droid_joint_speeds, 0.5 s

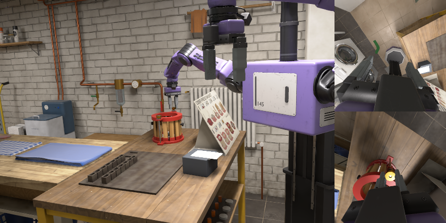R joints 140 52 -89 65 66 -82 20, 91 -804 174, 0 0 -100, -97 25 0, 27. L joints 149 22 39 70 4 -117 65, 536 209 437, 0 0 -100, 0 -100 0, 94. Torso joints 830. Base. Camera 1006 773 494, -48 -86 -19, -87 49 -6

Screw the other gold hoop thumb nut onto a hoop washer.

[-0.15, 0.00, -0.01, 0.00, 0.17, -0.06, 1.89, 1.00, 0.00, 0.00, 0.00, 0.00, 0.00, 0.00, 0.00, 0.00, -0.001, 0.000, 0.000, 0.000]
